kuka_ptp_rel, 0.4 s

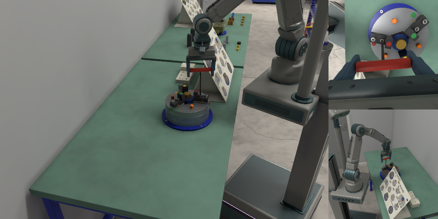R joints -81 19 -31 113 12 50 -87, 312 362 1077, 1 0 -100, 76 65 1, 95. Torso joints 595. Base. Camera -357 1366 1679, 56 -62 -55, -76 -65 -4

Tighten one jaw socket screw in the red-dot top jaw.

PTP_REL {A1 -7.38, A2 1.74, A3 -9.09, A4 0.15, A5 4.34, A6 1.31, A7 41.80}
GRIP(85.2)
